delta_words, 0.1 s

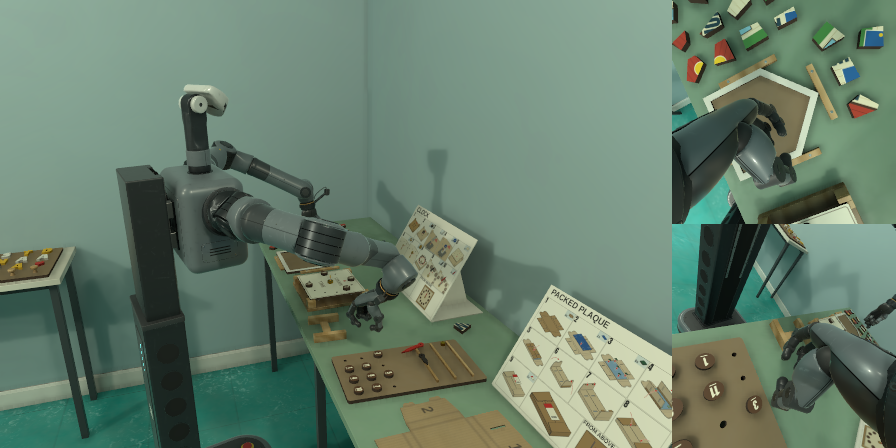R 72 743 1275, 1 100 1, -75 0 66, 14, tips 17 25 107, 26 68 109, 6 44 74, -13 40 66. L -73 722 1950, 41 71 -58, 27 -70 -66, 14, tips 17 -25 107, 26 -68 109, 6 -44 74, -13 -40 67. Base. Camera 830, -1 32 95, 100 2 0

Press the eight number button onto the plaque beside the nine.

R right 5 down 3 near 65 ccw 1 open 1t499500500i500500500m500501499r500500500 L down 1 close 1t500500500i500501500m500500500r500500500 B500500500
